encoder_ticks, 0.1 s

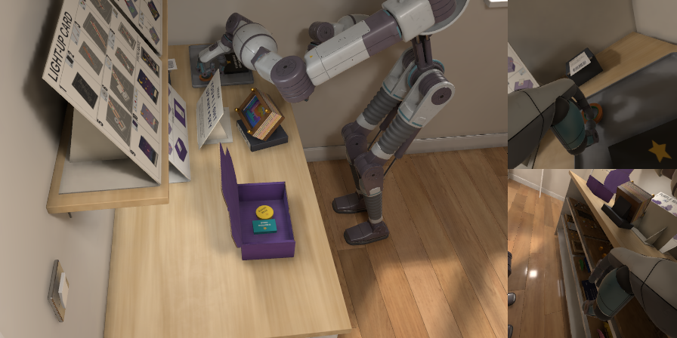R joints -17 9 1 137 33 -72 -44, 296 -141 732, 1 1 -100, 67 75 1, 43, tips 22 26 153, 30 90 155, 5 90 155. L joints 82 7 -89 88 25 -84 88, 690 -205 816, 0 1 -100, -100 -7 0, 0, tips 24 -45 133, 27 -69 136, 9 -55 81. Torso joints 502. Base. Camera 854 1568 2063, -13 -69 -71, -98 18 1
1852,2152,2055,3611,2425,1232,1551,43,22,26,153,30,90,155,5,90,155,2980,2130,1033,3044,2333,1090,3053,0,24,-45,133,27,-69,136,9,-55,81,502,0,0,2048

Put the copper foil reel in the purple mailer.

1852,2152,2055,3611,2425,1233,1550,43,22,27,153,30,90,155,5,90,155,2997,2136,1050,3072,2351,1061,3045,0,25,-48,131,28,-65,133,9,-55,81,502,0,0,2048
